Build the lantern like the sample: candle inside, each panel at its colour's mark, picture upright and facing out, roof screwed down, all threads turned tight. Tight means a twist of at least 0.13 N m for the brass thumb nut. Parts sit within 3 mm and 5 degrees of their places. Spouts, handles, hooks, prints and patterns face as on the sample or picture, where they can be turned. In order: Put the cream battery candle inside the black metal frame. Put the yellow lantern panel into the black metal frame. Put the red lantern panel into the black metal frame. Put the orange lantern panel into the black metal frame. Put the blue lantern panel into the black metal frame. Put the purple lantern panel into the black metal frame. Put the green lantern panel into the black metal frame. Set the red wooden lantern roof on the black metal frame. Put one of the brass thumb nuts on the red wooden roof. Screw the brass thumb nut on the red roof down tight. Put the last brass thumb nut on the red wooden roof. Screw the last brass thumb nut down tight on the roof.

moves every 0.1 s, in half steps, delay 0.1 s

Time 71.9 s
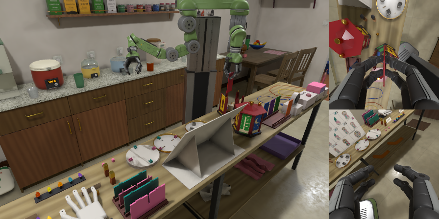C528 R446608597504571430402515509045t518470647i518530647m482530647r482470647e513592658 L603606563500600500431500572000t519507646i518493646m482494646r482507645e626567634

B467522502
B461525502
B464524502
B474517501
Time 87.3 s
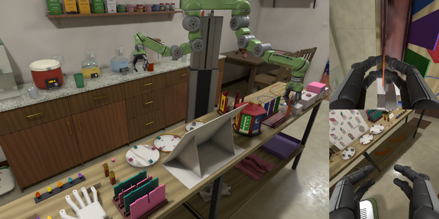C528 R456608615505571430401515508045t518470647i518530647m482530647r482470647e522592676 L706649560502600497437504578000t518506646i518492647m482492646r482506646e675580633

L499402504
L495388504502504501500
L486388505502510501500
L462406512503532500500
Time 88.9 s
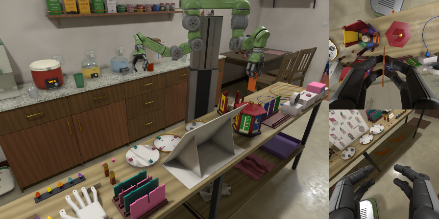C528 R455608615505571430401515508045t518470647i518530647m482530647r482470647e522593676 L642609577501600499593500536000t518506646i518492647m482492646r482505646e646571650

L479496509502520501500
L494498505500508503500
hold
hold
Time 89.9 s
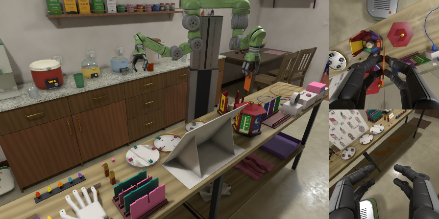C528 R455608615505571430401515508045t518470647i518530647m482530647r482470647e522593676 L637609578499600500597501523000t518506646i518492647m482492646r482505646e644569652

hold
hold
L490500503503498500500
L479502505504498501500
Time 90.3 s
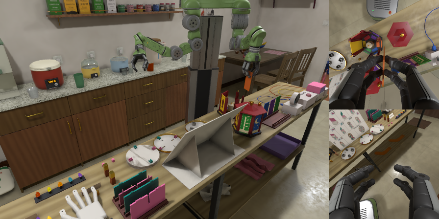C528 R456608615505571430401515508045t518470647i518530647m482530647r482470647e522593676 L637609579499600501597501523000t518506646i518492647m482492646r482505646e644569651

L471510506506496502500
L469516505508496503500
L480524503508496503500
L493526503
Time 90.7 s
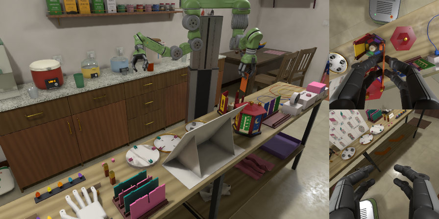C528 R455608615505571430401515508045t518470647i518530647m482530647r482470647e522593676 L631611579498600506597500525000t518506646i518492647m482492646r482505646e642568650

L500520503
L503508502
L503502502
hold
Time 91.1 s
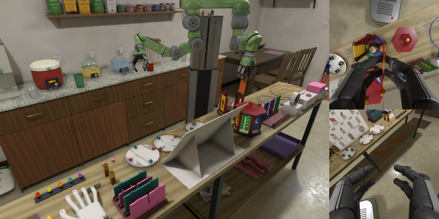C528 R456608615505571430401515508045t518470647i518530647m482530647r482470647e522593676 L631615579497600507597501526000t518506646i518492647m482492646r482505646e642570650

hold
hold
L500504500502500501500
L500508500500500503500
L502508501
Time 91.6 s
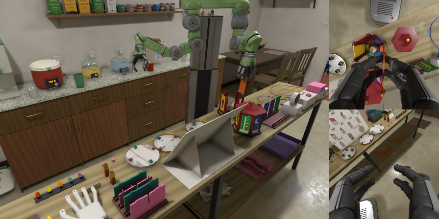C528 R455608615505571430401515508045t518470647i518530647m482530647r482470647e522593676 L630616579497600507597501526000t518506646i518492647m482492646r482505646e642570649

L502506501
L502504504497500500500
L501502508494500498500
L499506512490500497500
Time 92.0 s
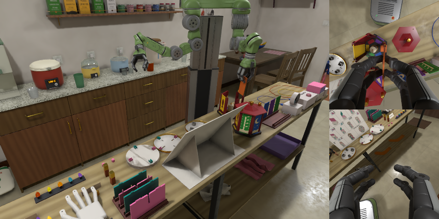C528 R456608615505571430401515508045t518470647i518530647m482530647r482470647e522593676 L630617579496600506597502526000t518506646i518492647m482492646r482505646e642572651

L498508513490500497500
L499506512
hold
hold
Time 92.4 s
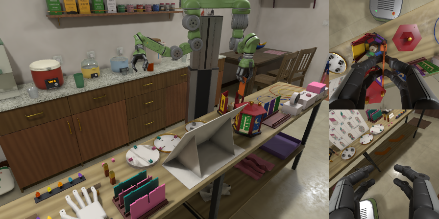C528 R455608616505571430401515508045t518470647i518530647m482530647r482470647e522593676 L630619581498600500597502526000t518506646i518492647m482492646r482505646e642575654

hold
hold
L503512502
L502528504
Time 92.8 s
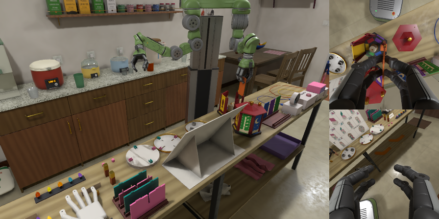C528 R456608615505571430401515508045t518470647i518530647m482530647r482470647e522593676 L630619580498600501597502526000t518506646i518492647m482492646r482505646e642575654

L502552504
L500570503
Re500498500 L502580501e501554506
L503580502
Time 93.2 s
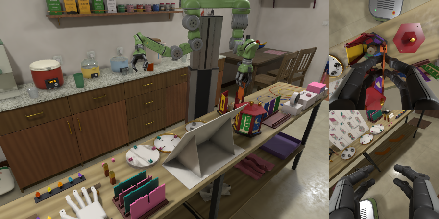C528 R455608615505571430401515508045t518470647i518530647m482530647r482470647e522593676 L630629580498600501597502526000t518506646i518492647m482492646r482505646e642581655

L502576504t500488494i500521489r500483491
L500568503
L500550503
L502530504
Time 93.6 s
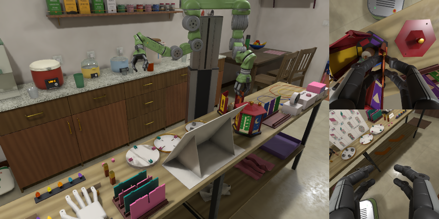C528 R456608615505571430401515508045t518470647i518530647m482530647r482470647e522593676 L630647580498600501597502526000t518506646i518492647m482492646r482505646e642591656

L500512503
hold
hold
Lt500491496i500516492m500513494r500487494
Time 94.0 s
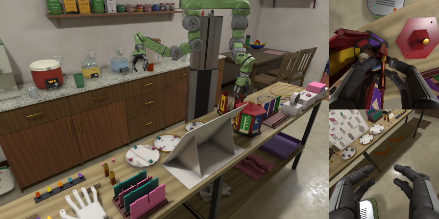C528 R455608615505571430401515508045t518470647i518530647m482530647r482470647e522593676 L630649580498600501597502526000t518507647i518492647m482491646r482507646e642592656

Lt500497499i500506498m500505498r500495498
Lt500501500i500499500m500499500r500501500
Lt500501500i500499500m500499500r500501500
Lt500502500i500498500m500498500r500501500
Lt500502500i500498500m500498500r500502500
Lt500506500i500494500m500494500r500507500
hold
Lt500504500i500497500m500497500
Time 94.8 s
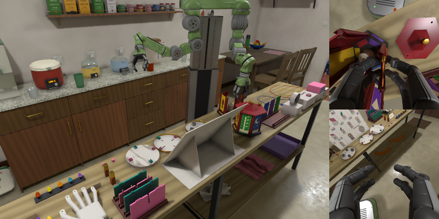C528 R456608615505571430401515508045t518470647i518530647m482530647r482470647e522593676 L630649580498600501597502526009t518512647i518487647m482487646r482511646e642592656

Lt500502500
hold
hold
L503484502
L503466502
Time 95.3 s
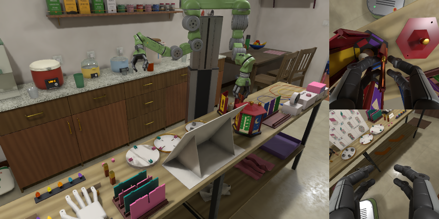C528 R455608615505571430401515508045t518470647i518530647m482530647r482470647e522593676 L630649580498600501597502526014t518515647i518485647m482485646r482514646e642592656

L503438502
L503416500500496500500
L513414492500480500500
L527430480500460500500
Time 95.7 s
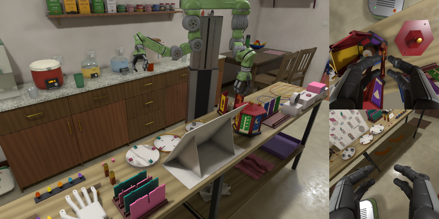C528 R456608615505571430401515508045t518470647i518530647m482530647r482470647e522593676 L630635580498600500596502528014t518515647i518485647m482485646r482514646e642584655

L543456464501434498500
L556478454501412498500
L562494448500402497500
L566498446498398499500e521474454
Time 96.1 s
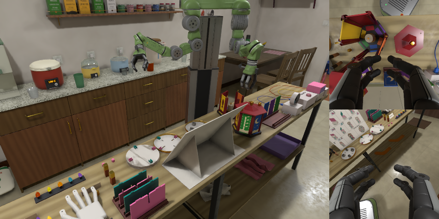C528 R455608615505571430401515508045t518470647i518530647m482530647r482470647e522593676 L638628573499600500575501566014t518515647i518485647m482485646r482515646e644577649

L563498447497398498500e523474455
L563498447497398498500e524474453
L562498448496398499500
L563504450496400499500
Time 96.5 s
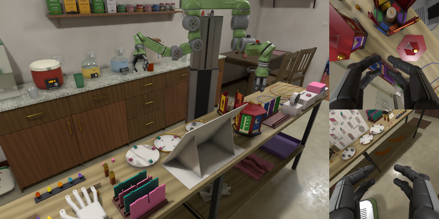C528 R456608615505571430401515508045t518470647i518530647m482530647r482470647e522593676 L653627560501600500502500600014t518515647i518485647m482485646r482515646e650569636

L558516453496408499500
L548532461496422499500
L532548473496448499500
L517552487496474499500
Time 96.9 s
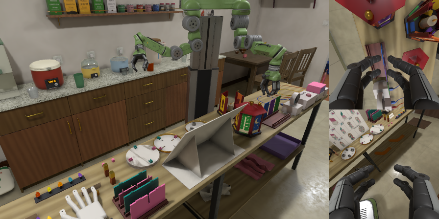C528 R456608615505571430401515508045t518470647i518530647m482530647r482470647e522593676 L664632550501600499443502582014t518515647i518485647m482485646r482515646e655565628

L506540499
L500520503
L500506503498500499500
hold
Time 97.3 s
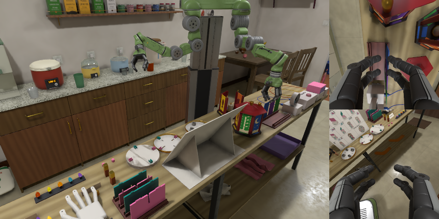C528 R456608615505571430401515508045t518470647i518530647m482530647r482470647e522593676 L665639549502600498438503578014t518515647i518485647m482485646r482515646e655567627

hold
hold
L496508509e497518508
L492520514497500500500
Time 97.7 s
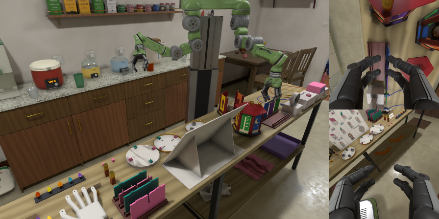C528 R456608615505571430401515508045t518470647i518530647m482530647r482470647e522593676 L665639549502600498438503578014t518515647i518485647m482485646r482515646e655567627

L494538515
L499548509
L501548506
L500536503
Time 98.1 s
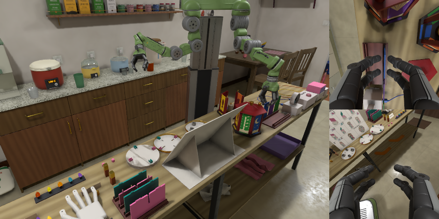C528 R455608615505571430401515508045t518470647i518530647m482530647r482470647e522593676 L663648551502600497438504578014t518515647i518485647m482485646r482515646e654573630

L502518501
hold
hold
hold
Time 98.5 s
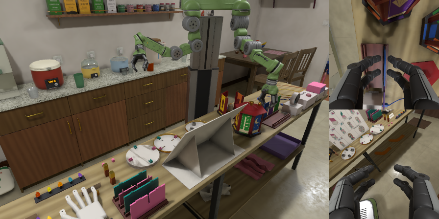C528 R456608615505571430401515508045t518470647i518530647m482530647r482470647e522593676 L663651551502600497438504578014t518515647i518485647m482485646r482515646e654575629

Lt500497500i500504499m500502500r500497500
L500498503t500495500i500506499m500504500r500495500
Lt500495500i500506500
Lt500495500i500505500m500504500r500495500
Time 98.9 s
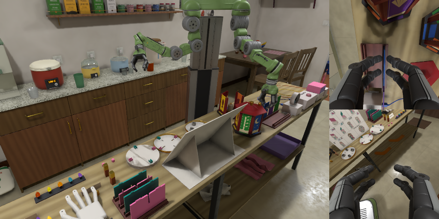C528 R456608615505571430401515508045t518470647i518530647m482530647r482470647e522593676 L663651551502600497438504578005t518510647i518490646m482488646r482511647e654575629

Lt500495500i500505500m500504500r500495500
Lt500495500i500505500m500504500r500495500
Lt500501500i500500499m500504501r500496500
Lt500498499i500504499m500501500r500498499
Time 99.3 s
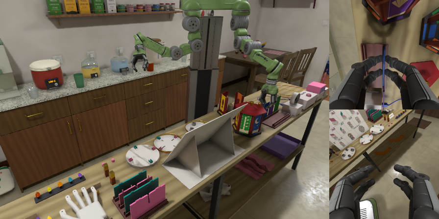C528 R456608615505571430401515508045t518470647i518530647m482530647r482470647e522593676 L663651551502600496438504578000t518507647i518491648m482491647r482507647e654575629

Lt500492496i500511495m500508496r500491495
Lt500487494i500518491m500515492r500484491
Lt500485493i500522489m500519490r500480490
L500486503500502500500r500481490e499502502
L496470505500512500500e496506505
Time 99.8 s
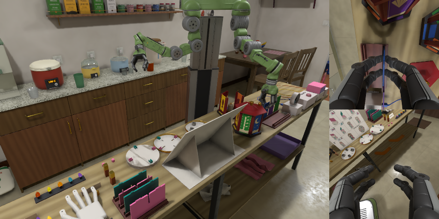C528 R456608615505571430401515508045t518470647i518530647m482530647r482470647e522593676 L663651551502600497438504578000t518506646i518493647m482492646r482506646e654575629

L487454508501538498500i500521489e491504509
L479444512502564497500e489498509
L471444513502584497500e486496509
L468452517504594498500e485498507
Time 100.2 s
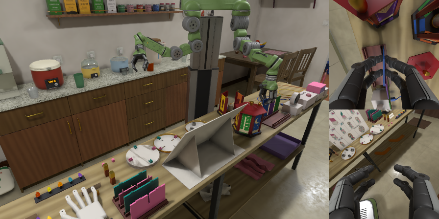C528 R456608615505571430401515508045t518470647i518530647m482530647r482470647e522593676 L660642552503600496466504594000t518505646i518492647m482493646r482507646e652576632

L467456515504598498500e488494503
L466458513504598498500e486492502
L468460514506598499500e487492501
L468460517506598499500e487494501
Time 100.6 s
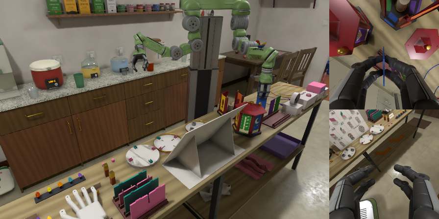C528 R455608615505571430401515508045t518470647i518530647m482530647r482470647e522593676 L652633555502600497536502593000t518505646i518492647m482493646r482507646e649576634

L468458517503598500500e486494502
L467458515503598500500
L467456515503596500500
L467458515504598498500
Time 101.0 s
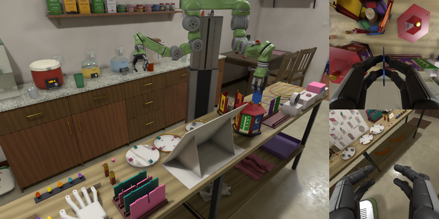C528 R456608615505571430401515508045t518470647i518530647m482530647r482470647e522593676 L646625557501600498584500554000t518505646i518492647m482493646r482507646e647575635

L467460515503598500500
L467460515503598500500
L469460515503596500500
L468458514503594500500
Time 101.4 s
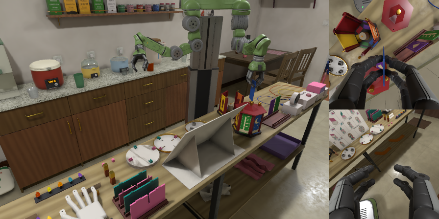C528 R455608615505571430401515508045t518470647i518530647m482530647r482470647e522593676 L638616560501600499597499477000t518505646i518492647m482493646r482507646e642573636

L473466513502576501500
L480474510502556501500
L490486507502536501500
L496492505502520501500
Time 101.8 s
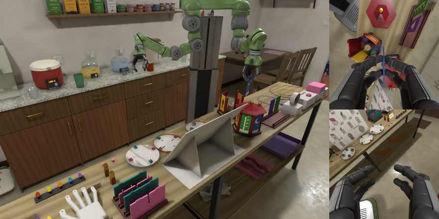C528 R455608615505571430401515508045t518470647i518530647m482530647r482470647e522593676 L632609562501600500574499433000t518505646i518492647m482493646r482507646e640571636

L500496503
L503496502500502500500
hold
L502498504
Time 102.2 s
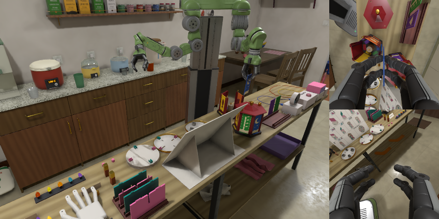C528 R456608615505571430401515508045t518470647i518530647m482530647r482470647e522593676 L632609562501600500570500428000t518505646i518492647m482493646r482507646e640570635

L499498504
L493500510499500502500
L485502514496502502500
Re498502499 L480508518495504504500e495510521
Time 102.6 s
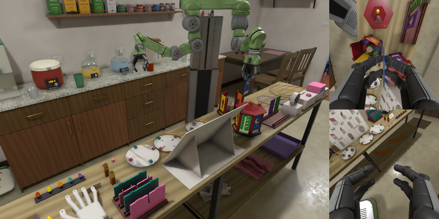C528 R455608615505571430401515508045t518470647i518530647m482530647r482470647e522593676 L631609563500600500570500428000t518505646i518492647m482493646r482507646e640570636

L478516521495504504500e497512525
L486522517496502505500e500516520
L496526509498502503500e502518511
L503518502e504512505
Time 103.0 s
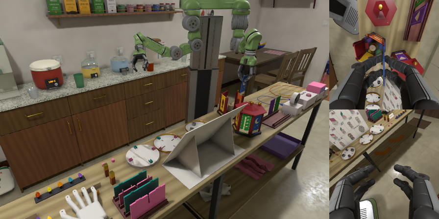C528 R455608615505571430401515508045t518470647i518530647m482530647r482470647e522593676 L627612566498600497568499427000t518505646i518492647m482493646r482507646e639573641

L504510501499500502500e502506501
hold
hold
hold
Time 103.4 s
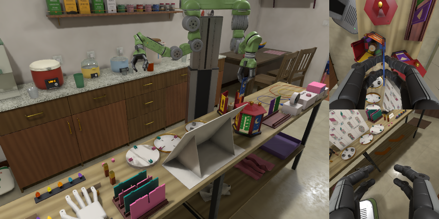C528 R456608615505571430401515508045t518470647i518530647m482530647r482470647e522593676 L627615566497600496568499427000t518505646i518492647m482493646r482507646e640575642

hold
L500506503
L500510503
L502510504
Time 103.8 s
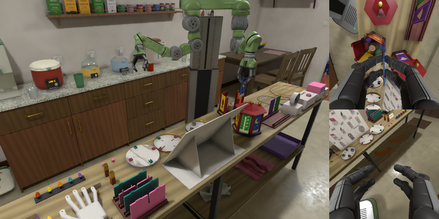C528 R455608615505571430401515508045t518470647i518530647m482530647r482470647e522593676 L627616566497600496568499427000t518505646i518492647m482493646r482507646e640576642

L502506504
L500504503502500497500
L498502499504500495500
L495506496506500495500
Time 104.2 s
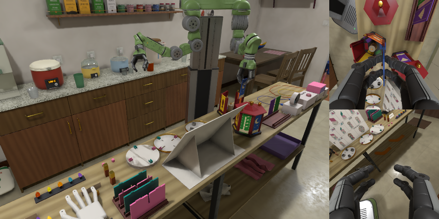C528 R456608615505571430401515508045t518470647i518530647m482530647r482470647e522593676 L627617566497600496568499427000t518505646i518492647m482493646r482507646e639576642

L494508495507500493500
L495506496
L500500500t500488493i500522488m500516491
hold
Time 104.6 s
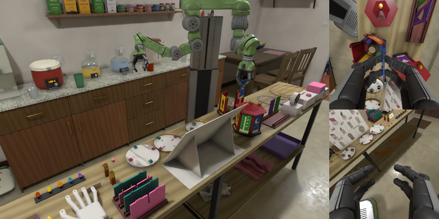C528 R455608615505571430401515508045t518470647i518530647m482530647r482470647e522593676 L625619565502600501568500427000t518505646i518492647m482493646r482507646e637574638

hold
hold
hold
L500512503
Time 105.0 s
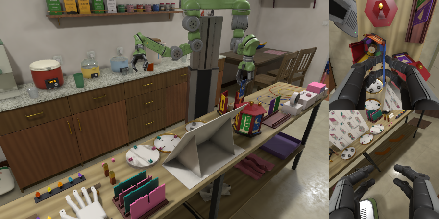C528 R456608615505571430401515508045t518470647i518530647m482530647r482470647e522593676 L626619565502600501568499427000t518506646i518493647m482493645r482506646e637574639

L500528503
L502552504
L503570502
L503580502
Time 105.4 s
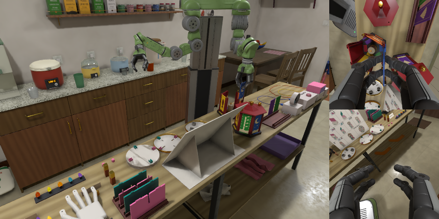C528 R455608615505571430401515508045t518470647i518530647m482530647r482470647e522593676 L625624565502600501568499427000t518506646i518493647m482493645r482506646e638578639

L502580501
L500576503
L500568503
L502550504
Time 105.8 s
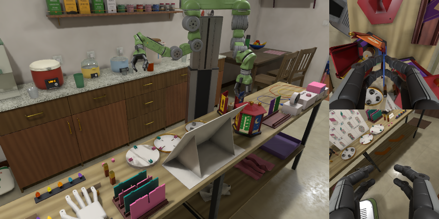C528 R456608615505571430401515508045t518470647i518530647m482530647r482470647e522593676 L625641565502600501568500427000t518506646i518493647m482493645r482506646e638586640

L502530504
L502512504
L502504501
L502500501
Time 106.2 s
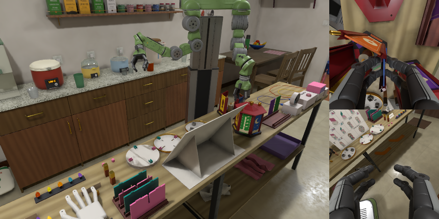C528 R456608615505571430401515508045t518470647i518530647m482530647r482470647e522593676 L626649565502600501568500427000t518506646i518493647m482493645r482506646e638589641

hold
Lt500490496i500517492m500513495r500486494
Lt500497499i500506498m500504498r500495498
Lt500501500i500499500m500499500r500501500
